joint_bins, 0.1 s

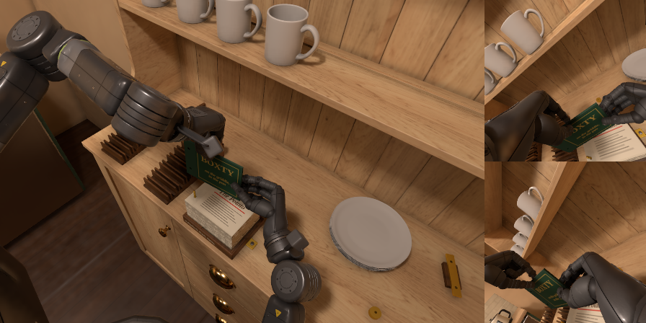R joints 31 22 -20 103 -86 48 -139, 483 -18 205, -24 97 1, 97 24 3, 2, tips 15 37 124, 21 54 126, 4 54 125, -13 51 122, -28 52 109. L joints 115 23 -89 109 70 -100 98, 465 50 259, 10 4 -99, -96 -27 -11, 0, tips 15 -38 124, 16 -55 126, 6 -45 63, -10 -43 56, -22 -42 50. Torso joints 303. Base. Camera 219 -300 726, 45 47 -76, 75 -66 3

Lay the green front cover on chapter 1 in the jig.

128 129 127 129 126 127 133 0 128 129 128 128 127 127 128 128 128 128 128 128 128 128 128 129 128 129 127 130 127 126 0 128 128 128 127 126 128 128 128 128 128 128 128 128 128 128 128 128 128 128
